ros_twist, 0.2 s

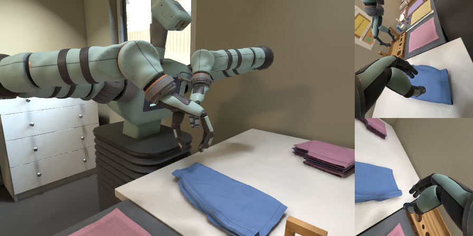R 517 -280 202, 8 4 -100, 86 50 9, 24, tips 13 21 104, 18 58 105, 3 58 105. L 364 -81 186, -3 6 -100, -55 83 6, 32, tips 13 -17 105, 18 -62 106, 4 -62 106. Base. Camera 800 -628 366, -66 71 -23, 73 69 1

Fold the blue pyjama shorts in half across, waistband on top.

right_twist: {linear: {x: 0.000, y: 0.000, z: 0.000}, angular: {x: 0.00, y: 0.00, z: 0.00}}
right_gripper: {position: 0.024}
right_thumb: {thumb_x: 0.000, thumb_y: 0.000, thumb_z: 0.000}
right_index: {index_x: 0.000, index_y: 0.000, index_z: 0.000}
right_middle: {middle_x: 0.000, middle_y: 0.000, middle_z: 0.000}
left_twist: {linear: {x: -0.010, y: 0.005, z: -0.033}, angular: {x: -0.12, y: -0.11, z: 0.29}}
left_gripper: {position: 0.046}
left_thumb: {thumb_x: 0.000, thumb_y: 0.008, thumb_z: 0.000}
left_index: {index_x: 0.000, index_y: -0.006, index_z: 0.000}
left_middle: {middle_x: 0.000, middle_y: -0.008, middle_z: 0.000}
cmd_vel: {linear: {x: 0.000, y: 0.000}, angular: {z: 0.00}}
